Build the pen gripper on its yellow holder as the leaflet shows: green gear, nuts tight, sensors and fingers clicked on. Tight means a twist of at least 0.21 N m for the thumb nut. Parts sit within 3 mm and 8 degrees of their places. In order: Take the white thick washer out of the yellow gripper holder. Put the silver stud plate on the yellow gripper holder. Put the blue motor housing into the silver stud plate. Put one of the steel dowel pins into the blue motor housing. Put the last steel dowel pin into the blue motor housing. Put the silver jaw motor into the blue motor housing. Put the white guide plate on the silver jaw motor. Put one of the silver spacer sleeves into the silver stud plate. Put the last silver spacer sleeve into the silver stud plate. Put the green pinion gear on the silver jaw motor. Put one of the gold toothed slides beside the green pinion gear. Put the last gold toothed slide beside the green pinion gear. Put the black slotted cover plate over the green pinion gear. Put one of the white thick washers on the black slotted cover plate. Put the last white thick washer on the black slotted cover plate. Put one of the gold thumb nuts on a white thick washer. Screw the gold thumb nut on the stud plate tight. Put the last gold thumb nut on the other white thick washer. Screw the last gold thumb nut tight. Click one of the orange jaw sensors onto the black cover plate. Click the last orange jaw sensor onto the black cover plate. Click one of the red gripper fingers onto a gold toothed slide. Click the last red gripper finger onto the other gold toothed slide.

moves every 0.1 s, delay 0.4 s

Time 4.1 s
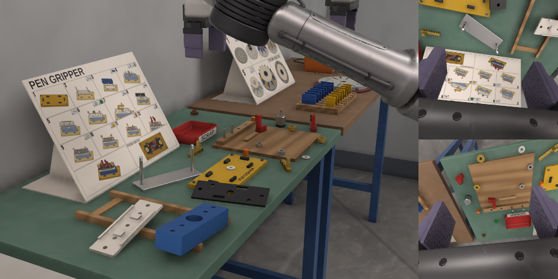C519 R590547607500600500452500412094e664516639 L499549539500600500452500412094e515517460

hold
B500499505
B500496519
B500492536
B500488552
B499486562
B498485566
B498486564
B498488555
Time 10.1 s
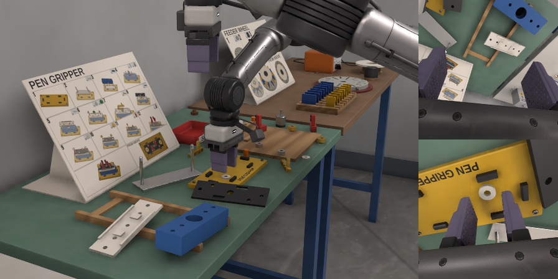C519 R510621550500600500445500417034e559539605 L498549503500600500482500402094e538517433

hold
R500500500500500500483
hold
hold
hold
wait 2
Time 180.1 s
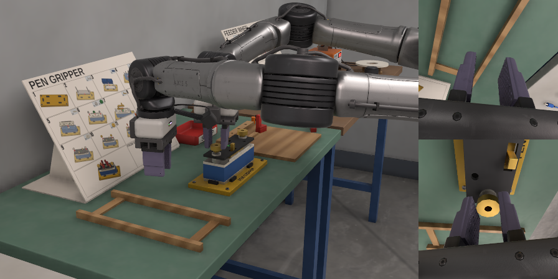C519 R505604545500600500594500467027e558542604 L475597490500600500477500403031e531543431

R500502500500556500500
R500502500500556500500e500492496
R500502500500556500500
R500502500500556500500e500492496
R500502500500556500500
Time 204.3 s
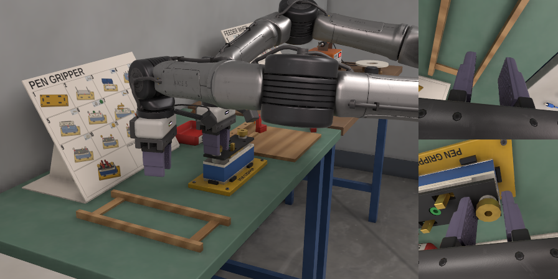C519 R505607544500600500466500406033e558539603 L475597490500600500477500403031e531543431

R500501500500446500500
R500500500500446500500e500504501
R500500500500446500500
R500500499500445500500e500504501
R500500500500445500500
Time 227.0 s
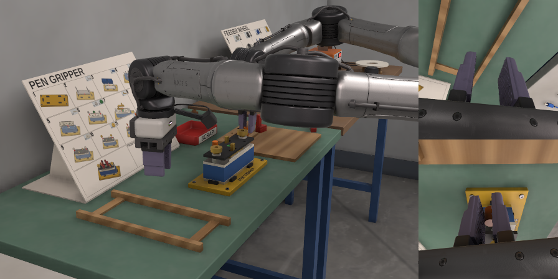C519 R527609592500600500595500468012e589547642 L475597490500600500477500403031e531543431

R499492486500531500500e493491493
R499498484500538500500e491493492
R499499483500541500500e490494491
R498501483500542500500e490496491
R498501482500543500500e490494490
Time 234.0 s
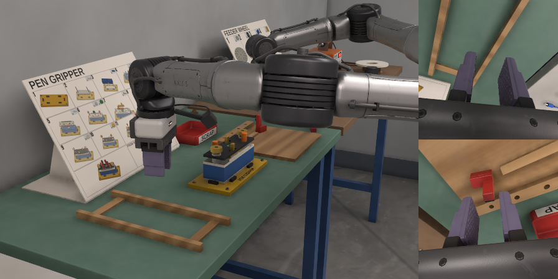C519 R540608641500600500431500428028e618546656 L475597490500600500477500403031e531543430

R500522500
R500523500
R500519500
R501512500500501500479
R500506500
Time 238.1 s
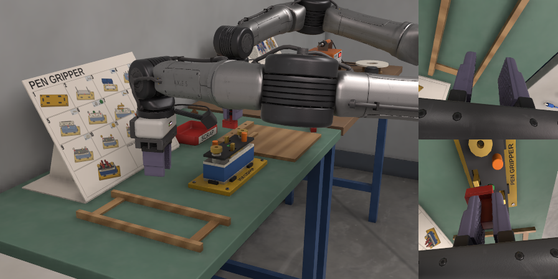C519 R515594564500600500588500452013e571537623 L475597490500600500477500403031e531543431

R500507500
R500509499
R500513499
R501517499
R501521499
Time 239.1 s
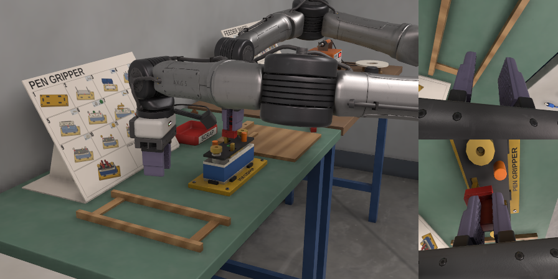C519 R516601564499600500588500453013e571541624 L475597490500600500477500403031e531543431

R501502500
R501497500
R501496500
R500496500
hold
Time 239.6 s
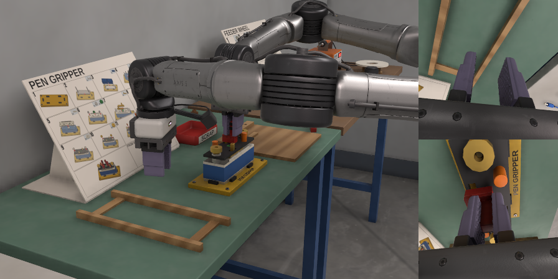C519 R516603564499600500588501453013e570541624 L475597490500600500477500403031e531543431

hold
R500497500500500500510
R499497500500500500507
hold
hold
hold
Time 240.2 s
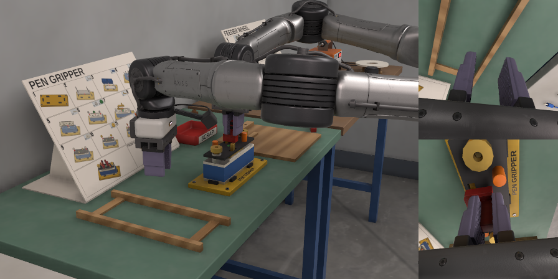C519 R516602564500600499588500452013e570541624 L475597490500600500477500403031e531543431

hold
R501496500
R501487500e502491500
R501477501e504486501
R501470503e505483501
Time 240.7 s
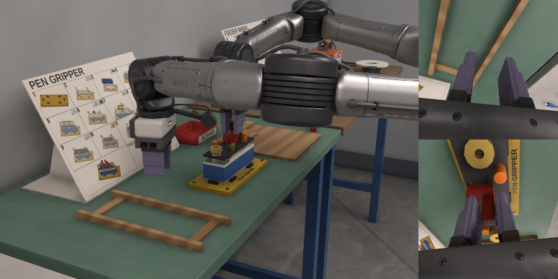C519 R515601564500600499588500453020e570541624 L475597490500600500477500403031e531543431

R508475512500498500500
R519490525501496500500
R529505537500495500509
R534511542500495500500
R534512543500494500500e540508536
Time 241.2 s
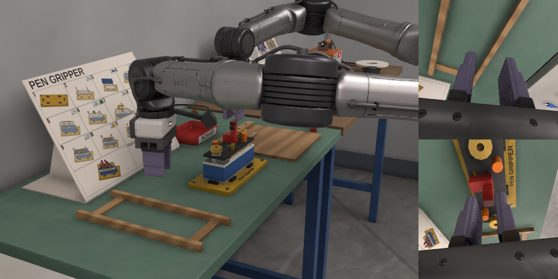C519 R516591565500600499588500453020e572536624 L475597490500600500477500403031e531543431

R533511543500494499500e542507533
R533511543500494499500e543509530
R534511543501494500500
R534512543501494500500
R534512543500494499500
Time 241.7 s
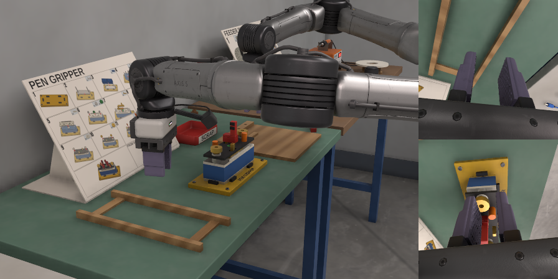C519 R534595587499600499593500463029e593538643 L475597490500600500477500403031e531543430

R533512542500494499500
R533511542500494500500
R533512543500495500500
R534512543501495500500
R534511543501494500500
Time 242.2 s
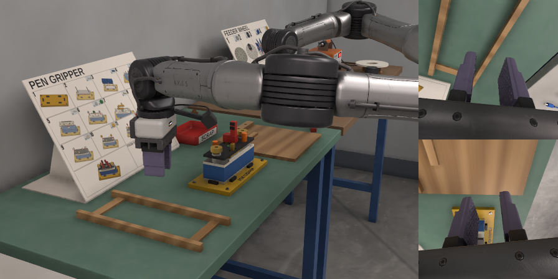C519 R550600607500600500596500472029e613544654 L475597490500600500477500403031e531543430

R533511543500494500500
R532511542500494499500
R532511541500494499500
R528509535501495500500
R521507526501497500500
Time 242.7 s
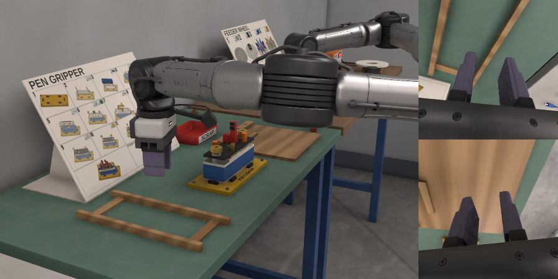C519 R568606629499600500598501482029e641553660 L475597490500600500477500403031e531543430

R512504515e515506496
R504502507e506504499
Re500503499
hold
hold
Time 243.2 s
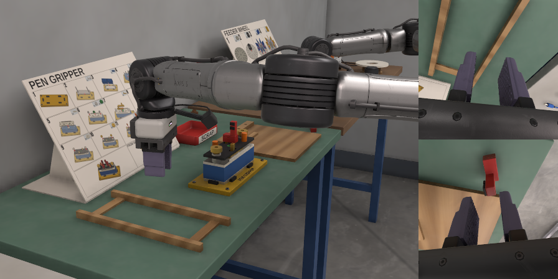C519 R582611647500600500600500491029e662558658 L475597490500600500477500403031e531543430

hold
R500508500500499500500
R499516499
R500522499
R500522500
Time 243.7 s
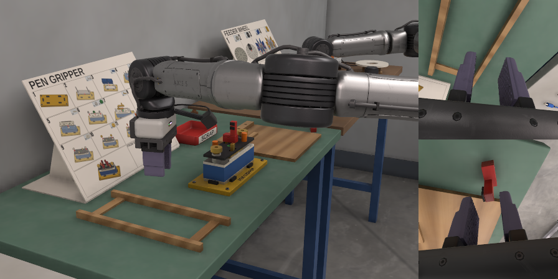C519 R582611648500600500600500490029e663560658 L475597490500600500477500403031e531543430

R500518500
R500512500500500500479
hold
R500502500
hold
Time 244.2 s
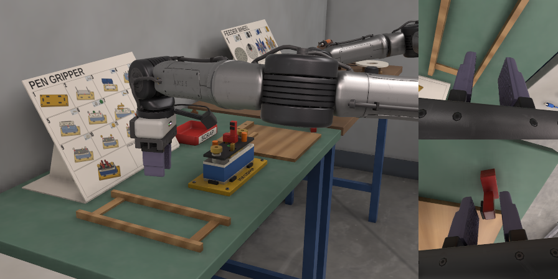C519 R582620647500600500600500491029e662559658 L475597490500600500477500403031e531543431

hold
hold
hold
hold
R500498500
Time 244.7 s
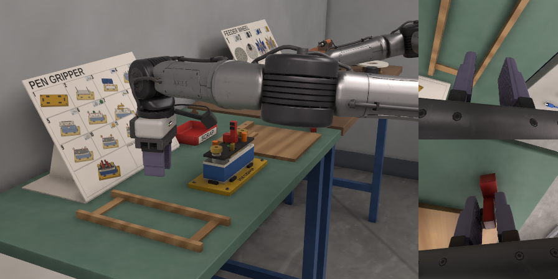C519 R582622647500600500600500491015e661559658 L475597490500600500477500403031e531543431

R500491500
R498483499500501500500
R494479492500505500500
R488480484500510500500
R479482473500516500500
R472484464499522500500
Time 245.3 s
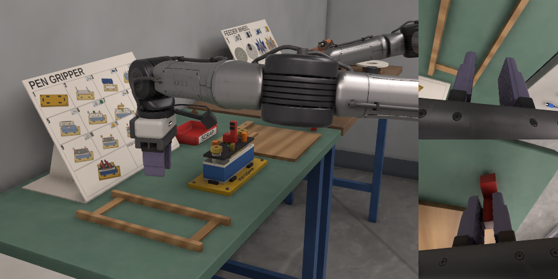C519 R582620647500600500600500491014e662559658 L475597490500600500477500403031e531543431

R468483459499525500500
R467483457500527500500
R467483456500528500500e448482497
R467483455500528500500e447480494
R466482456500527500500e446480490
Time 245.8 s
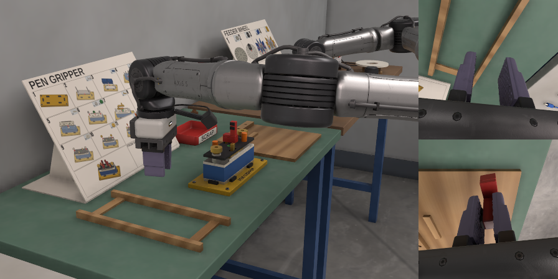C519 R572610635500600500594500465014e652556659 L475597490500600500477500403031e531543431

R466483456499527500500e448481487
R467483456499528501500
R467482456500528501500
R467482456500528500500
R466483456500528500500
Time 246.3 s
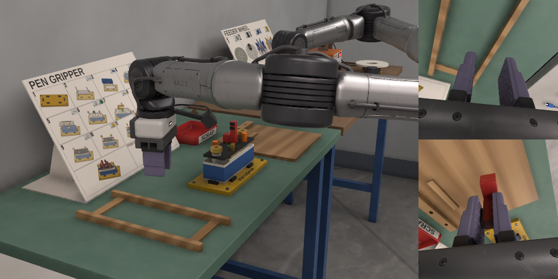C519 R555601612501600500566500425014e625547658 L475597490500600500477500403031e531543431

R466483456499527500500e455480469
R467483456499527500500e458481467
R467482457500528501500e460483464
R467483457500528500500e462486462
R467482456500527500500e464487459
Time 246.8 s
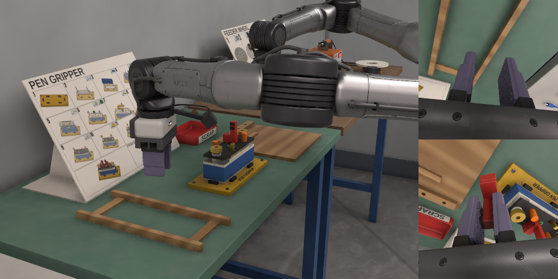C519 R537592589500600500521500402014e598538647 L475597490500600500477500403031e531543431

R468485457500526501500e468489459
R472501463500523501500e473496464
R479517472500518501500
R488526485500510500500
R496524495
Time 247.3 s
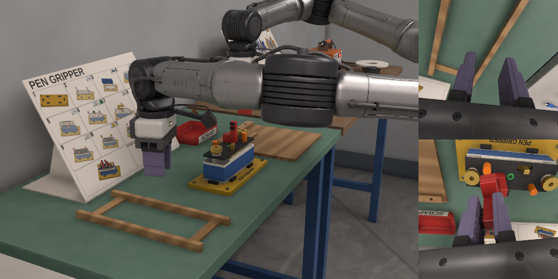C519 R519583566501600500472500404014e577529627 L475597490500600500477500403031e531543431

R500515500
hold
hold
hold
R499506501
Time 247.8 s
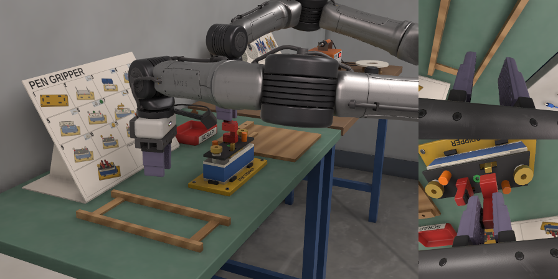C519 R512591556500600500452500412014e567532615 L475597490500600500477500403031e531543431

R499512501500501500500
R499515501
R499513501
R499510501
R500508500
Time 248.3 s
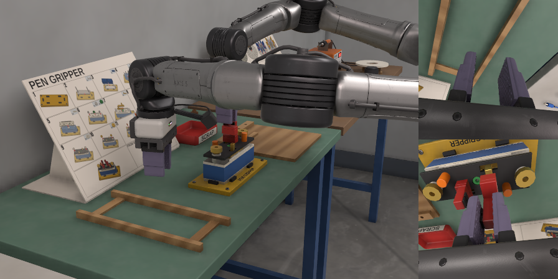C519 R511594556500600500452500412014e566533615 L475597490500600500477500403031e531543431

R500507500
R500508500
R500509500
R500509500e499501499
R500509500
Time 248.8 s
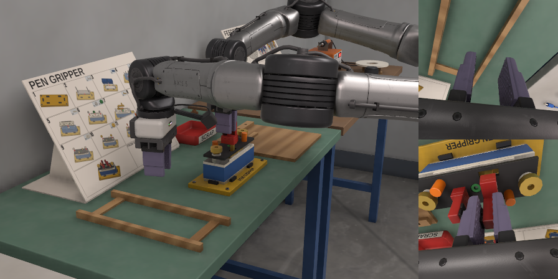C519 R511599557500600500451500413014e566536615 L475597490500600500477500403031e531543431

R500512500
R501512500
hold
hold
R503507499
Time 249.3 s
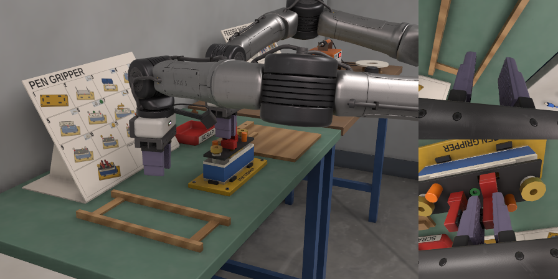C519 R511602557500600499451500413014e565537615 L475597490500600500477500403031e531543431

R503503499
R503500499
R502497499
R502496499
hold
hold
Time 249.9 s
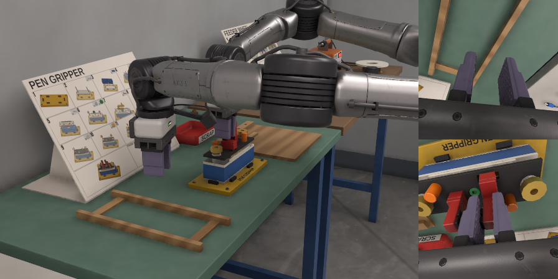C519 R511602557499600500451500413014e565538615 L475597490500600500477500403031e531543430

hold
R501498500499500499510
R501498500499500499507
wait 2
R500499500500500500500
hold
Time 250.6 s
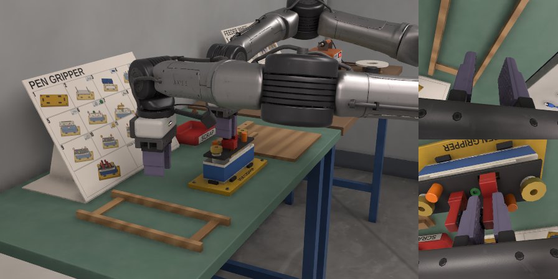C519 R511602557499600500451500413014e565537615 L475597490500600500477500403031e531543431

R500495500
R500486500
R500476501
R502469502
R509470510e511483509
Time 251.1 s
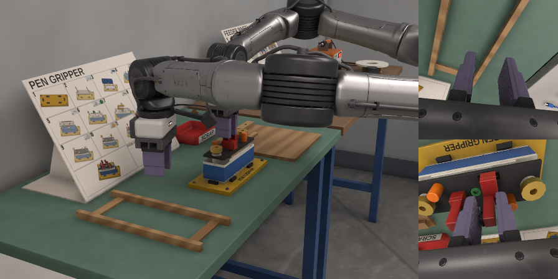C519 R511601557500600500451500413021e566537616 L475597490500600500477500403031e531543431

R521477522e521484522
R531484532500500499529
R536487538
R537488540
R537488539
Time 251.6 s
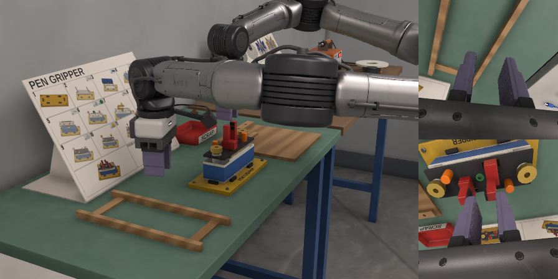C519 R514588559499600500451499413021e571530620 L475597490500600500477500403031e531543430

R537489539e543498534
R536489538
R531490533
R523493524
R514496514
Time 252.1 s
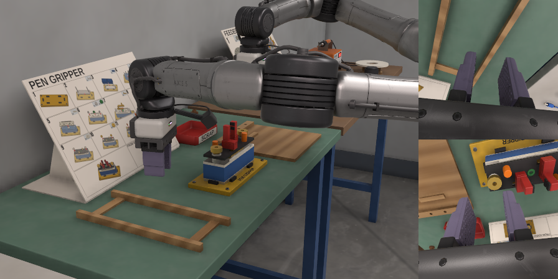C519 R530582577500600500451499413041e587529636 L475597490500600500477500403031e531543430

R505498506
hold
R500500500
hold
hold
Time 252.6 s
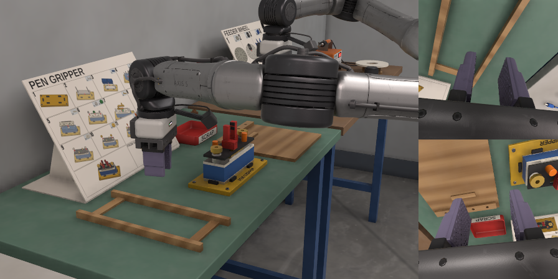C519 R545578591500600499451499413050e604530647 L475597490500600500477500403031e531543430

hold
hold
hold
hold
hold
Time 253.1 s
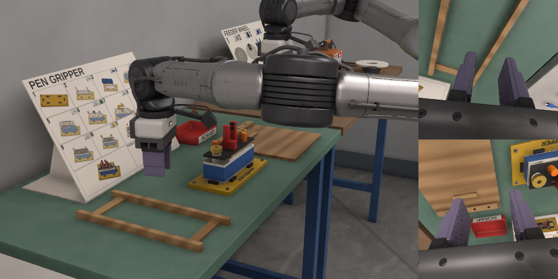C519 R545577592500600500451500413050e605530648 L475597490500600500477500403031e531543431

hold
hold
hold
hold
hold
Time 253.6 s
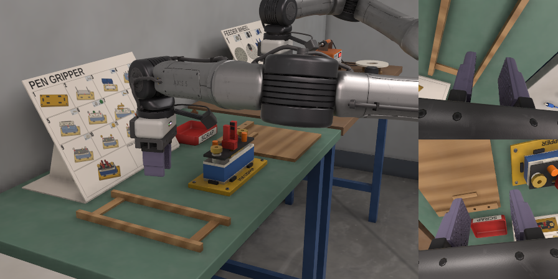C519 R545577592500600500451500413050e605530648 L475597490500600500477500403031e531543431

done
